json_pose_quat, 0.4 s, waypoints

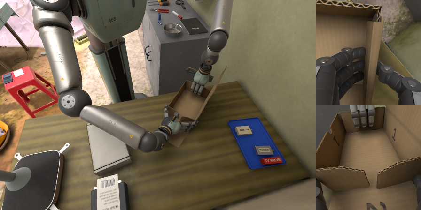R 551 -4 37, -17 92 -35, 98 18 -1, 126, tips 0 -84 140, 23 90 136, 0 89 137, -23 83 141. L 504 202 36, 0 1 -100, -26 97 1, 9, tips 0 14 143, 23 -13 145, 0 -12 145, -23 -13 145. Base. Camera 732 -359 674, -40 40 -82, 69 73 2
{"right": {"position": [0.551, -0.004, 0.037], "rotation": [0.439, -0.529, -0.629, -0.363], "gripper": 0.126, "thumb": [0.000, -0.084, 0.140], "index": [0.023, 0.090, 0.136], "middle": [0.000, 0.089, 0.137], "ring": [-0.023, 0.083, 0.141]}, "left": {"position": [0.504, 0.202, 0.036], "rotation": [0.002, 0.129, -0.992, -0.003], "gripper": 0.009, "thumb": [0.000, 0.014, 0.143], "index": [0.023, -0.013, 0.145], "middle": [0.000, -0.012, 0.145], "ring": [-0.023, -0.013, 0.145]}, "base": [0.000, 0.000, 0.000]}

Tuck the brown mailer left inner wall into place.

{"right": {"position": [0.550, -0.002, 0.037], "rotation": [0.440, -0.527, -0.630, -0.363], "thumb": [0.000, -0.082, 0.141], "index": [0.023, 0.089, 0.137], "ring": [-0.023, 0.081, 0.142]}, "left": {"position": [0.503, 0.201, 0.035], "rotation": [-0.001, 0.129, -0.991, 0.046], "gripper": 0.000, "thumb": [0.000, -0.003, 0.135], "index": [0.023, -0.004, 0.142], "middle": [0.000, -0.003, 0.142], "ring": [-0.023, -0.004, 0.142]}}
